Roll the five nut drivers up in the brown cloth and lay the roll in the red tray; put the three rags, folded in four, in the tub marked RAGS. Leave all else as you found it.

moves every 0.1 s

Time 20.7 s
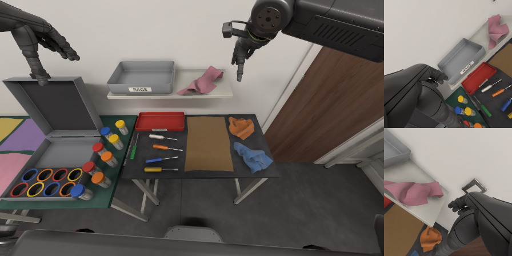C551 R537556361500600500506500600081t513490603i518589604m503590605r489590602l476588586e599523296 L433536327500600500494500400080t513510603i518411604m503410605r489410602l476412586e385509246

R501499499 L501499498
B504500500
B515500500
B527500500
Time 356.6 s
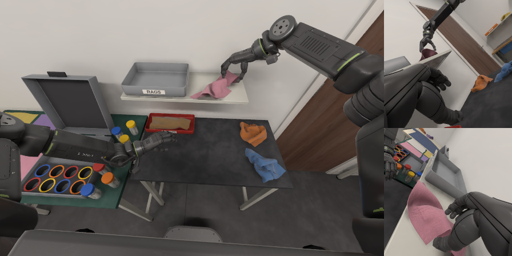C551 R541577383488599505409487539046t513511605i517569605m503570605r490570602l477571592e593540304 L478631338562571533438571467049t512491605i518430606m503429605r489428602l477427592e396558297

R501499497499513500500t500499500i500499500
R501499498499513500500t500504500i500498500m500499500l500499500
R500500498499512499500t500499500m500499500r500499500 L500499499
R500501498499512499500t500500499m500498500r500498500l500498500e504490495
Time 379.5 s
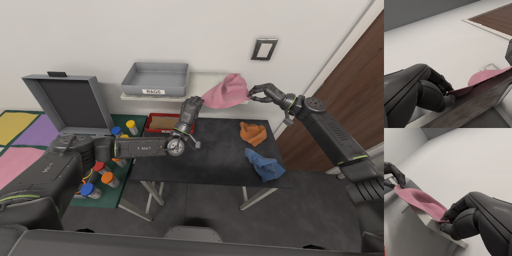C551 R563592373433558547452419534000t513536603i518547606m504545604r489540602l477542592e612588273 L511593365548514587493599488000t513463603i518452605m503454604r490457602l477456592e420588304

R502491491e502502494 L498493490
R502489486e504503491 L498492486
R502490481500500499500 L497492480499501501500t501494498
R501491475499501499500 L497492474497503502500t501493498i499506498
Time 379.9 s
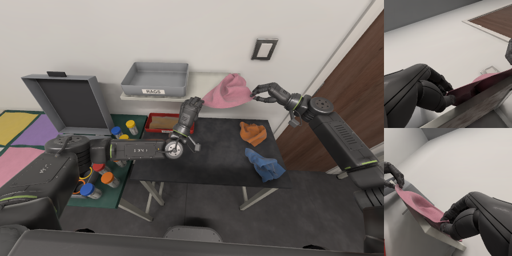C551 R564588368434559547452419534000t513536603i518547606m504545604r489540602l477542592e614588269 L511591359549515586492599487000t513463603i518452605m503454604r490457602l477456592e417587302

R500492468499502498500 L497493468495505503500
R499494462499502498500 L498494464494505503500t501492497i499507498e484494493
R499495460499501498500e515494464 L499496463494505504500t501489495i500509497m500503499e486494494
R500497461498501499500e512496466 L500498464495505504500t502487494i500510496r500501500e488496494
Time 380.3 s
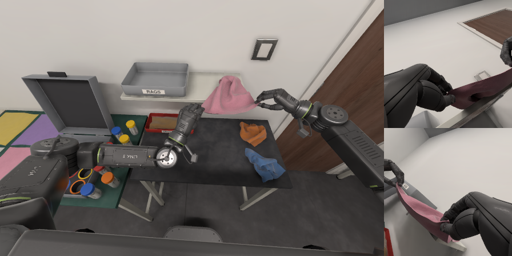C551 R564587355437561548451421536000t513536603i518547606m504545604r489540602l477542592e620585258 L511590347553524582487597480000t513463603i518452605m503454604r490457602l477456592e411586300

R501501463498500499500e508500467 L501501466495506504500t502485493i500511495m501504498l500501500e490499494
R503504465498500498500e507498468 L502504467495506503500t502483492i499512495m501504498r500501499e492501494
R503508466e504501469 L503506467496506503500r500501499e495502494
R504512466499499498500e500504468 L504509468496505503500e497504494
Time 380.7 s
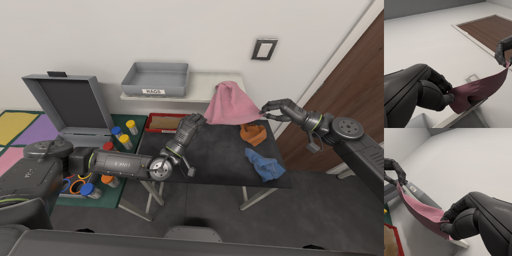C551 R566588343439563547450423538000t513536603i518547606m504545604r489540602l477542592e623584245 L512591335557531576481595476000t513461602i518452605m504455604r490458601l477457592e408586298

R505516467499499498500e498505468 L505512468496505503500e499506495
R506519467498500498500 L506514468496505503500i499513495
R507522468498500498500 L507516468495505503500
R508525469 L507518469495506504500
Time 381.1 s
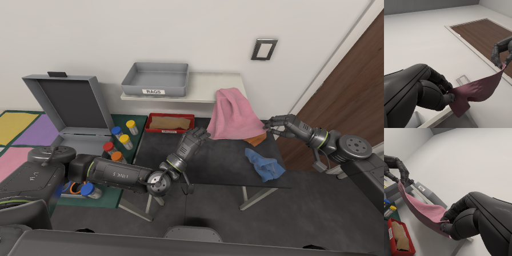C551 R568596331440566546448425540000t513536603i518547606m504545604r489540602l477542592e623586233 L514597324560537571476593472000t513460602i519452606m504455604r490458601l477457592e408589296

R507521475499499498500 L506516475496505503500
R504513485 L503510485m500505498
hold
R499502498499500500500m500496498
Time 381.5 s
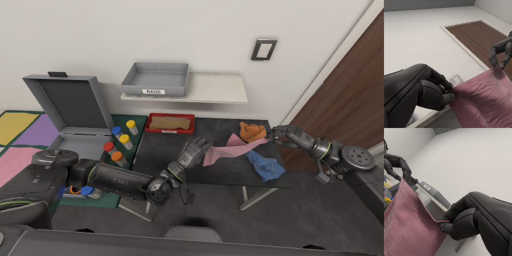C551 R570600327441567545447425540000t513536603i518547606m504545604r489540602l477542592e621588227 L516601319561541568473591470000t513460602i519452606m503455604r490458601l477457592e409591294

Li498514495
hold
hold
Lt502485492
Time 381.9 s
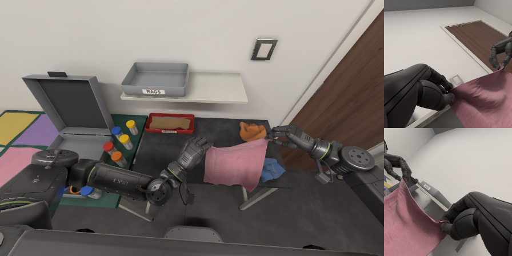C551 R570600326441567545447426540000t513536603i518547606m504545604r489540602l477542592e621588227 L516601319561541568473591470000t513460602i520452606m503455604r490458601l477457592e409591294

hold
hold
hold
hold
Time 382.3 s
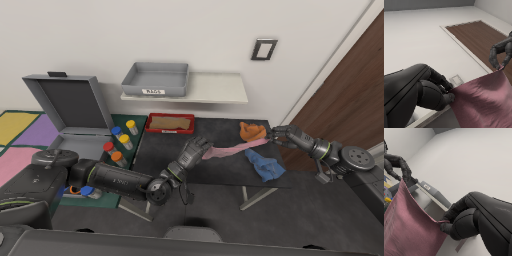C551 R570600326441567545447426540000t513536603i518547606m504545604r489540602l477542592e621588227 L516601319561541568473591470000t513460602i520453606m503455604r490458601l477457592e409591294

hold
hold
hold
hold
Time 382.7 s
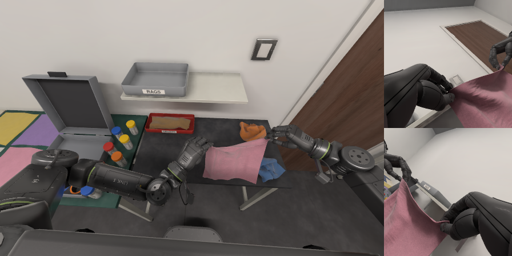C551 R570600326441567545447426540000t513536603i518547606m504545604r489540602l477542592e621588227 L516601319561541568473591470000t513460602i520453606m503455604r490458601l477457592e409591294

hold
hold
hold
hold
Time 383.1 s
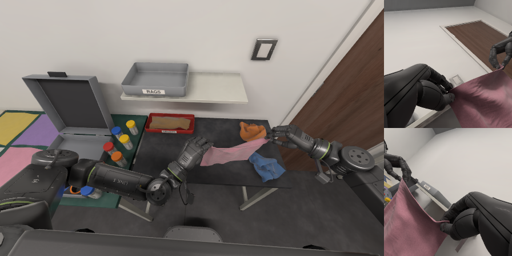C551 R570600326441567545447426540000t513536603i518547606m504545604r489540602l477542592e621588227 L516601319561541568473591470000t513460602i520453606m503455604r490458601l477457592e409591294

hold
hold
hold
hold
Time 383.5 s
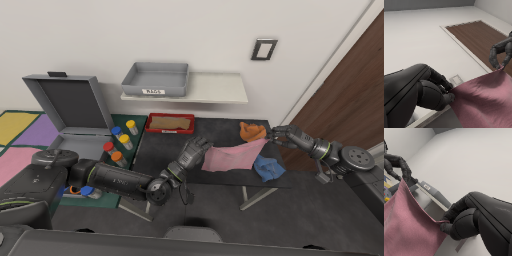C551 R570600326441567545447426540000t513536603i518547606m504545604r489540602l477542592e621588227 L516601319561541568473591470000t513460602i520453606m503455604r490458601l477457592e409591294

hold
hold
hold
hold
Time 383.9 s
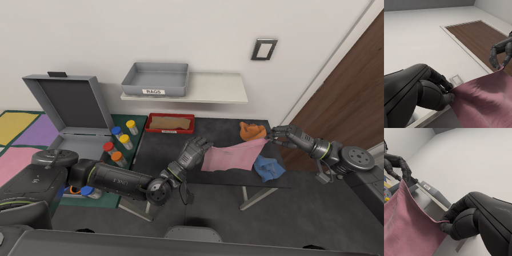C551 R570600326441567545447426540000t513536603i518547606m504545604r489540602l477542592e621588227 L516601319561541568473591470000t513460602i520453606m503455604r490458601l477457592e409591294

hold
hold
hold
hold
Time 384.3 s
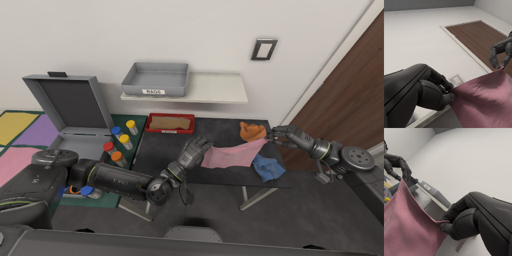C551 R570600326441567545447426540000t513536603i518547606m504545604r489540602l477542592e621588227 L516601319561541568473591470000t513460602i520453606m503455604r490458601l477457592e409591294

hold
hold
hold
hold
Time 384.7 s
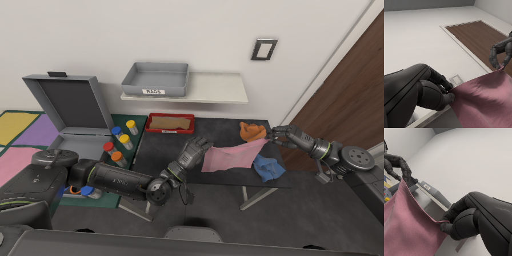C551 R570600326441567545447426540000t513536603i518547606m504545604r489540602l477542592e621588227 L516601319561541568473591470000t513460602i520453606m503455604r490458601l477457592e409591294

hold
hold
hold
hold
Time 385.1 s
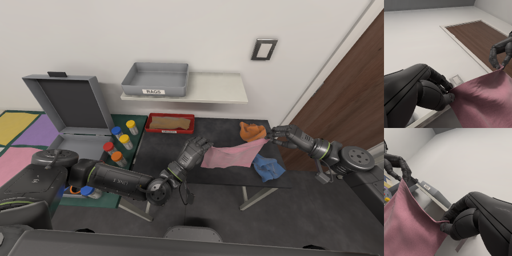C551 R570600326441567545447426540000t513536603i518547606m504545604r489540602l477542592e621588227 L516601319561541568473591470000t513460602i520453606m503455604r490458601l477457592e409591294

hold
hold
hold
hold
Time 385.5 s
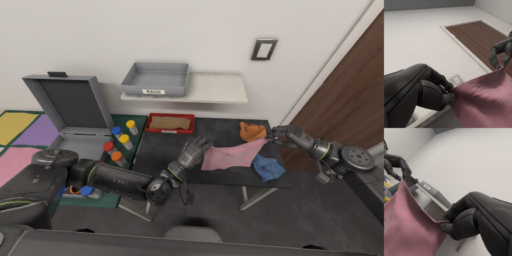C551 R570600326441567545447426540000t513536603i518547606m504545604r489540602l477542592e621588227 L516601319561541568473591470000t513460602i520453606m503455604r490458601l477457592e409591294

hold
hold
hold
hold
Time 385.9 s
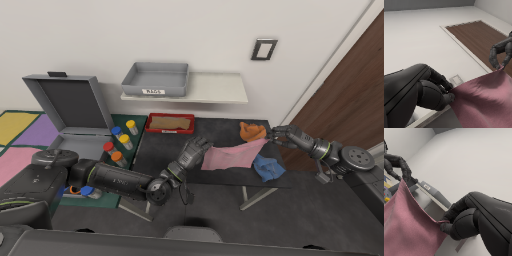C551 R570600326441567545447426540000t513536603i518547606m504545604r489540602l477542592e621588227 L516601319561541568473591470000t513460602i520453606m503455604r490458601l477457592e409591294

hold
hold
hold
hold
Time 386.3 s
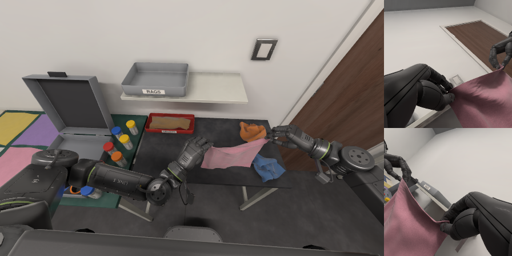C551 R570600326441567545447426540000t513536603i518547606m504545604r489540602l477542592e621588227 L516601319561541568473591470000t513460602i520453606m503455604r490458601l477457592e409591294

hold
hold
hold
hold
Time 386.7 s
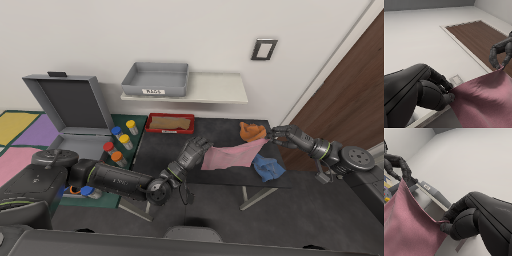C551 R570600326441567545447426540000t513536603i518547606m504545604r489540602l477542592e621588227 L516601319561541568473591470000t513460602i520453606m503455604r490458601l477457592e409591294

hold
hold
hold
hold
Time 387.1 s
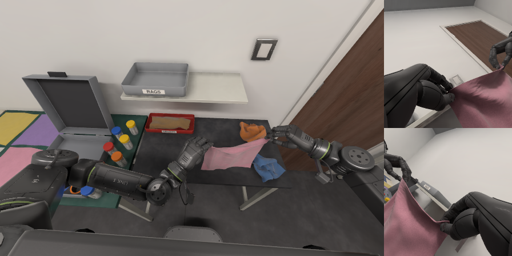C551 R570600326441567545447426540000t513536603i518547606m504545604r489540602l477542592e621588227 L516601319561541568473591470000t513460602i520453606m503455604r490458601l477457592e409591294

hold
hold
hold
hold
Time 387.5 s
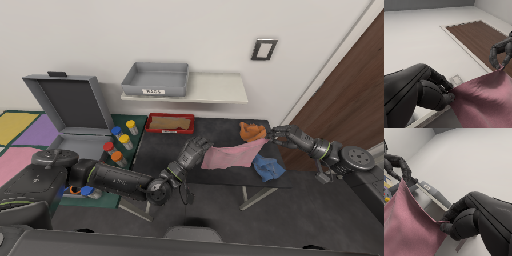C551 R570600326441567545447426540000t513536603i518547606m504545604r489540602l477542592e621588227 L516601319561541568473591470000t513460602i520453606m503455604r490458601l477457592e409591294

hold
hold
R499501509500499499500 L504503490
R499504520499498498500 L508506482499500501500e511510501
R498505527499498498500 L512508478e516513501
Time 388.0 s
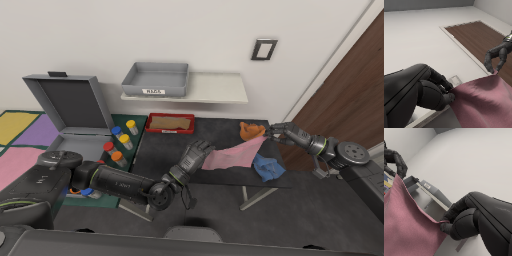C551 R570601330441567544446426540000t513536603i518547606m504545604r489540602l477542592e622588231 L517602316561541568472591470000t513460602i520453606m503455604r490458601l477457592e410593294

R497506527499498498500 L513508479498500502500
R495505525499498498500 L514508481
R494505523499498498500e498502529 L515507483499500501500e516518494
R493505521499498498500e497503528 L517506485499500501500e517521490
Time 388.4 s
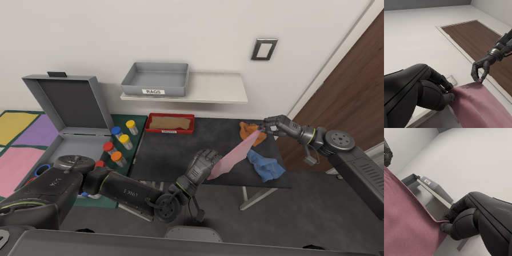C551 R568604339441569541443428540000t513536603i518547606m504545604r489540602l477542592e621589241 L523605310560543567471590468000t513460602i520452606m503455604r490458601l477457592e416599293

R492505521499498497500 L519505487e519520491
R490505520499498497500 L521505488499500501500
R489504520499498498500 L521505489
R487504519499498498500 L520505490499501501500e520515493
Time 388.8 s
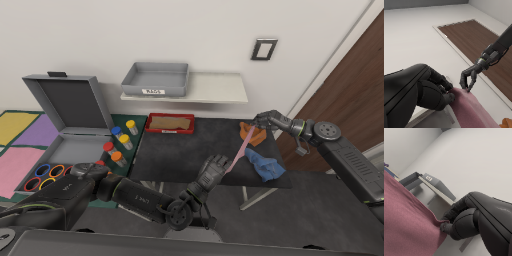C551 R565606347441571538440430539000t513536603i518547606m504545604r489540602l477542592e619591251 L530607306559545567470589467000t513460602i520452606m503455604r490458601l477457592e424605291

R486505518499498498500 L517505491499501501500e515516488
R486505516499499498500 L511506493i497514494
R487506513499499498500 L505508495499500500500
R488508510 L500510497
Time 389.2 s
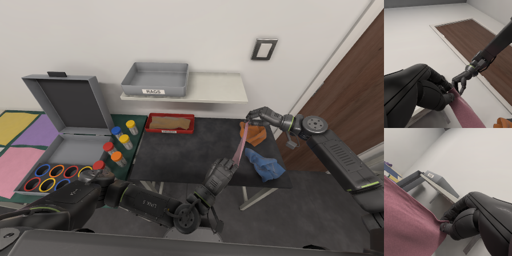C551 R560608353442573535438432538000t514536603i518547606m504544604r489540602l477542592e615593258 L535609304559546566469589466000t513460602i519451606m503455604r490458601l477457592e429610287

R489510507500499498500 L496512499
R491512505 L492514500
R492514503 L489516501
R492516503 L488517501500501500500
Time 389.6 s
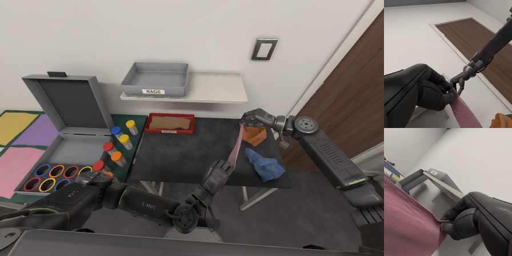C551 R557613355442574534436433538000t514536603i518547606m504544604r489540602l477542592e612596261 L534615305559546566469589465000t513459602i518451606m503455604r490458601l477457592e427610286

R491517503 L487518502
R489518505 L485518503
R487519506 L483519504e486494500
R485520507 L481520505
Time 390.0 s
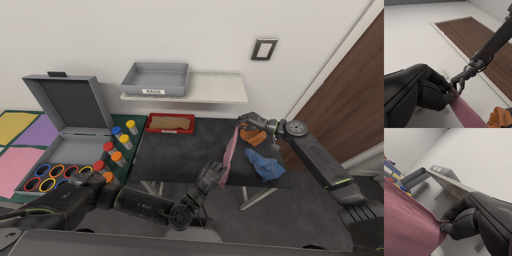C551 R553619357442574534436433538000t514536603i518547606m504544604r489540602l477542592e608599263 L530621307559546566469589466000t513459602i518451606m503455604r490458601l477457592e423609285

R483520507 L480520506
R481520508 L478520506
R479521509 L478520506
R478521509 L477521506
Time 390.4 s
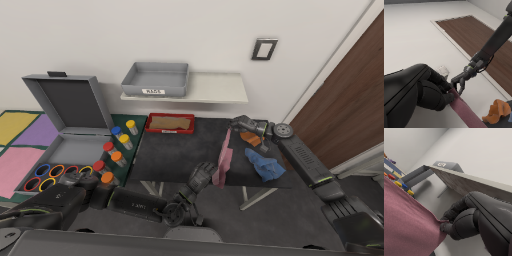C551 R546628360442574534436433538000t514536603i518547606m504544604r489540602l477542592e603604266 L522629310559546566469589466000t513459602i518451606m503455604r490458601l477457592e418607284

R478521509e482509512 L477521507
R479520509e482507512 L478520507
R480520509 L478519507
R480519509 L479518507
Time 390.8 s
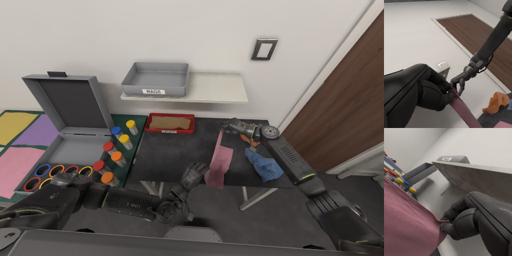C551 R538636363442574534436433538000t514536603i518547606m504544604r489540602l477542592e596607270 L515637313559546566469589466000t513459602i518451606m503455604r490458601l477457592e414606283

R480519509500501500500 L478518506
R480518509 L478518507
R480518509 L478518507
R479518509 L478518507
